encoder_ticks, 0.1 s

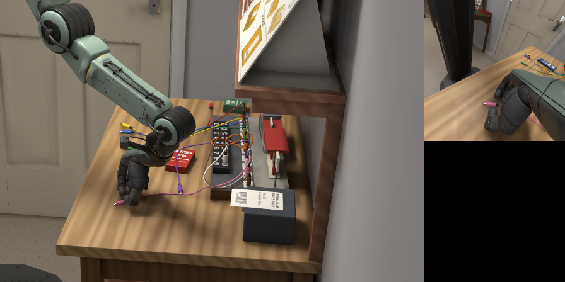R joints 40 32 38 7 -104 -138, 401 -283 8, -25 -17 -95, -25 96 -11, 14, tips 22 33 129, 23 79 131, 8 52 90, -13 48 79. Torso joints 794. Camera 402 -1720 866, 12 89 -44, 99 -11 5
2503,2416,2478,2127,867,472,14,22,33,129,23,79,131,8,52,90,-13,48,79,794

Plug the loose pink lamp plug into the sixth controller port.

2504,2429,2438,2125,896,469,10,22,35,129,23,74,131,8,52,90,-13,49,79,794
